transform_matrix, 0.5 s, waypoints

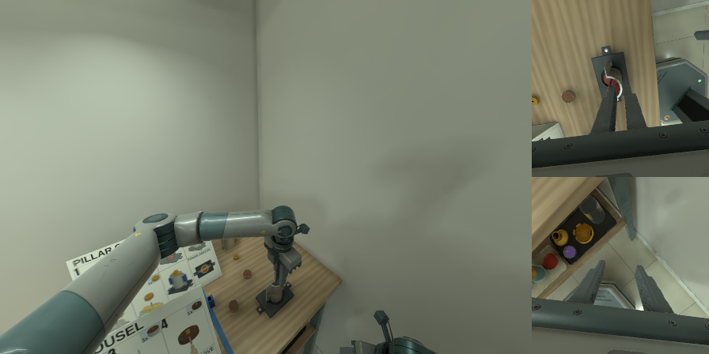R 407 -259 782, 34 16 -93, -11 -97 -21, 56. L 541 -22 947, 0 0 -100, -77 -64 0, 14. Base. Camera 147 4 1547, 89 5 -45, 6 -100 0
right matrix: 0.936 -0.107 0.335 0.407 -0.168 -0.973 0.160 -0.259 0.309 -0.207 -0.928 0.782; gripper: 0.056
left matrix: 0.639 -0.769 0.001 0.541 -0.769 -0.639 -0.002 -0.022 0.002 0.000 -1.000 0.947; gripper: 0.014
base: 0.000 0.000 0.000

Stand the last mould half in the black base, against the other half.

right matrix: 0.936 -0.106 0.336 0.407 -0.168 -0.973 0.160 -0.259 0.310 -0.206 -0.928 0.782
left matrix: 0.656 -0.755 -0.001 0.623 -0.755 -0.656 0.001 0.055 -0.001 0.001 -1.000 0.975; gripper: 0.018
